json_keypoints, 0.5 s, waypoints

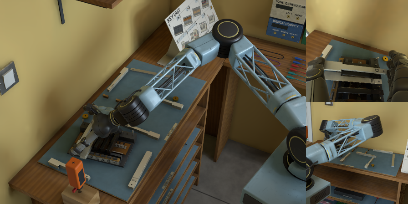R 792 366 99, 73 26 -63, 43 -90 12, 152, tips 0 -100 171, 30 94 176, 0 95 175, -30 100 173. Camera -124 1021 1223, 49 -57 -67, -76 -65 0
{"arm": {"points": [704.2, 334.5, 174.4, 755.4, 443.2, 88.4, 828.8, 288.8, 109.7], "thumb": [0.0, -100.3, 171.3], "index": [30.3, 93.7, 176.0], "middle": [0.0, 94.6, 175.2], "ring": [-30.3, 99.6, 172.8]}}

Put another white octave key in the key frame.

{"arm": {"points": [704.4, 334.0, 170.4, 754.9, 444.5, 86.4, 829.6, 290.4, 105.2], "thumb": [0.0, -96.2, 172.9], "index": [30.3, 93.6, 176.1], "middle": [0.0, 94.3, 175.4], "ring": [-30.3, 93.8, 175.5]}}
